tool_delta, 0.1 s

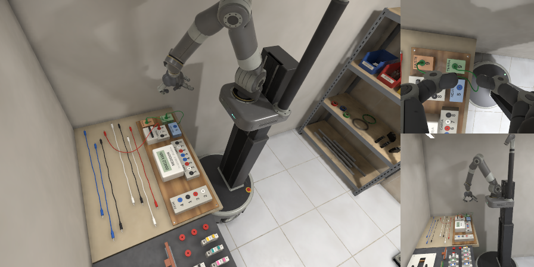R -79 838 1009, -10 94 32, 88 -6 47, 28, tips 0 -27 158, 30 124 157, 0 24 160, -30 121 160. Base. Camera 1952, 8 76 64, 99 -11 0

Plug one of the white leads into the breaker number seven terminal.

R465467492505490502494t500502499i500500500m500496499r500503497 B500500500
